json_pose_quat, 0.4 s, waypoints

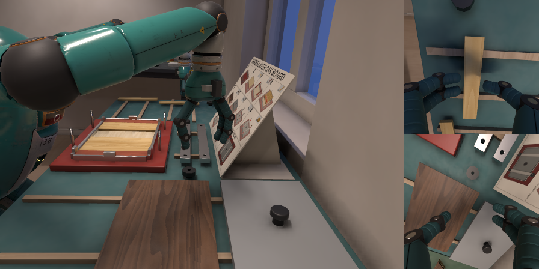R 570 -279 952, 1 -2 -100, 90 43 0, 71, tips 0 -45 145, 12 44 146, -12 44 147. L 572 458 864, 2 1 -100, -8 -100 -1, 33, tips 0 26 130, 12 -24 131, -12 -24 131. Base. Camera 492 -827 1178, 12 92 -36, 99 -12 4
{"right": {"position": [0.570, -0.279, 0.952], "rotation": [0.006, 0.532, 0.847, -0.005], "gripper": 0.071, "thumb": [0.000, -0.045, 0.145], "index": [0.012, 0.044, 0.146], "middle": [-0.012, 0.044, 0.147]}, "left": {"position": [0.572, 0.458, 0.864], "rotation": [0.004, -0.999, 0.038, -0.008], "gripper": 0.033, "thumb": [0.000, 0.026, 0.130], "index": [0.012, -0.024, 0.131], "middle": [-0.012, -0.024, 0.131]}, "base": [0.000, 0.000, 0.000]}

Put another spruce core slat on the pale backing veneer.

{"right": {"index": [0.012, 0.043, 0.147], "middle": [-0.012, 0.044, 0.146]}, "left": {"position": [0.572, 0.458, 0.834], "rotation": [0.011, -0.999, 0.037, -0.007], "gripper": 0.032}}
